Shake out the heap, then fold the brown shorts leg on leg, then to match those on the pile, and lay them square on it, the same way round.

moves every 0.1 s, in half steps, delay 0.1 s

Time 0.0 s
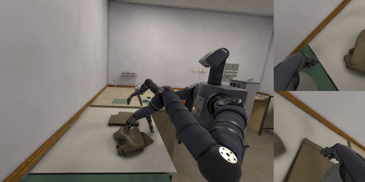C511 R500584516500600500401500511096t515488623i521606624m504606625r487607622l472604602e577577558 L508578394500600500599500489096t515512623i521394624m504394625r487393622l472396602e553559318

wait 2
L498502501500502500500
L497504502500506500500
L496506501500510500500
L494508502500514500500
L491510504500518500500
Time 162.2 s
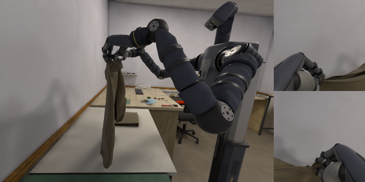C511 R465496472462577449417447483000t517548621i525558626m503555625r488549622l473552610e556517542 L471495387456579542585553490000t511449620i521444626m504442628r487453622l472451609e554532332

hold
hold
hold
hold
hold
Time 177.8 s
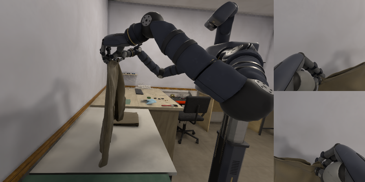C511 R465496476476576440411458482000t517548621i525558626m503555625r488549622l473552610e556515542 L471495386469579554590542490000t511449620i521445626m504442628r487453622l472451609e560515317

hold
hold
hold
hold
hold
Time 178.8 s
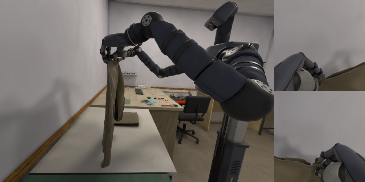C511 R465496476476576440411458482000t517548621i525558626m503555625r488549622l473552610e556515542 L471495386469579554590542490000t511449620i521445626m504442628r487453622l472451609e560515317

hold
hold
hold
R497498502501502502500 L497500499
R491500501502502503500 L492500498499500503500
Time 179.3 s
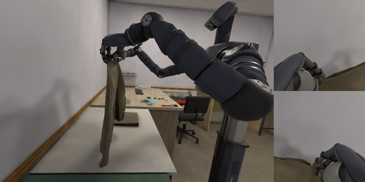C511 R465496476476576440411458482000t517548621i525558626m503555625r488549622l473552610e556515542 L471495386469579554590542490000t511449620i521445626m504442628r487453622l472451609e560516318

R483500500503504508500 L480500499500500507500
R473500499504506509500 L470502499500500510500
R463502499506508513500 L463504499499498513500
R456504499506508515500 L456504499498498516500
R453504498507510517500 L453504498498500516500
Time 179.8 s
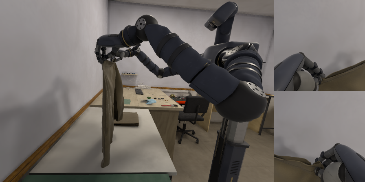C511 R457496475467576444414451485000t517548621i525558626m503555625r488549622l473552610e553515539 L463496386462576553586550490000t511449620i521445626m504442628r487453622l472451609e557518321

R451502499507510517500 L450502498498498516500
R451502499507510517500 L451502499500498517500
R451504499505510518500 L451504499500498517500
R453504498505510518500 L450502498500498517500
R453504498507512517500 L450502498500498517500
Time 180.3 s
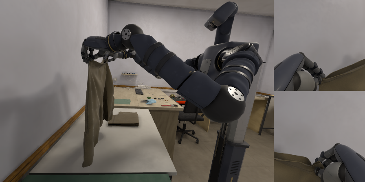C511 R443497475450572452422439489000t517548621i525558626m503555625r488549622l473552610e549516532 L449497385451570552578562490000t511449620i521445626m504442628r487453622l472451609e551521327

R451504499507512517500 L451504499500498517500
R451504499507510517500 L453504498500498517500
R451502499507510517500 L453502498500498517500
R451502499508510519500l500499500 L451502499497498517500
R453504498508512519500t503525486 L450504498497498517500
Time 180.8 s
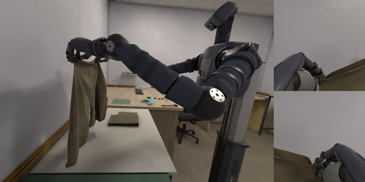C511 R427499475434565463433427492000t517548621i525558626m503555625r488549622l473552610e544515523 L433498385440562550567574490000t511449620i521445626m504442628r487453622l472451609e545523335

R453504498505512518500 L450504498500498517500
R452504497505510518500 L453504498500498517500
R453504498507510517500 L454504500498500516500
R460502498507508514500 L460502498500500514500
R468502500505508511500 L467502498499498513500
